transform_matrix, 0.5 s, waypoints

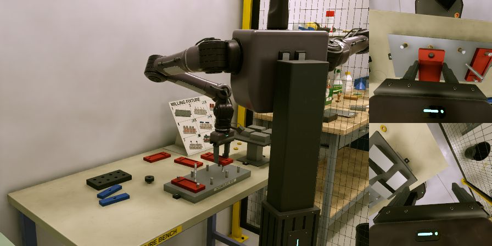R 457 -390 1112, 0 0 -100, 0 -100 0, 110. L 286 83 957, 0 0 -100, -48 88 0, 59. Base. Camera -1106 712 1500, 92 -30 -25, -31 -95 1
right matrix: 1.000 -0.001 0.001 0.457 -0.001 -1.000 0.003 -0.390 0.001 -0.003 -1.000 1.112; gripper: 0.110
left matrix: -0.880 -0.476 0.001 0.286 -0.476 0.880 -0.001 0.083 -0.001 -0.001 -1.000 0.957; gripper: 0.059
base: 0.000 0.000 0.000

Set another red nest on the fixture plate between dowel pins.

right matrix: 1.000 -0.001 0.001 0.457 -0.001 -1.000 0.003 -0.391 0.001 -0.003 -1.000 1.111
left matrix: -0.875 -0.485 0.001 0.286 -0.485 0.875 0.000 0.079 -0.001 -0.001 -1.000 0.934; gripper: 0.049
